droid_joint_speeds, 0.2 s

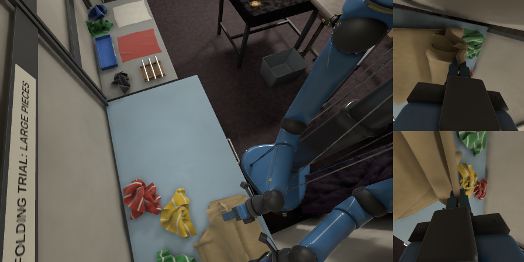R joints -31 15 82 -34 -66 -39, 617 -23 963, 68 -18 -71, 68 -18 71, 10. L joints -3 12 86 11 -55 75, 665 157 964, 68 -18 -71, 69 -19 70, 8. Torso joints 797. Base. Camera 689 -86 1826, -20 -35 -91, -82 57 -4

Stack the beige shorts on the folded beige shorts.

[-0.17, -0.19, -0.07, -0.26, 0.19, 0.40, 0.93, 0.05, -0.29, 0.03, 0.13, 0.37, -0.16, 0.96, 0.000, 0.000, 0.000, 0.00]
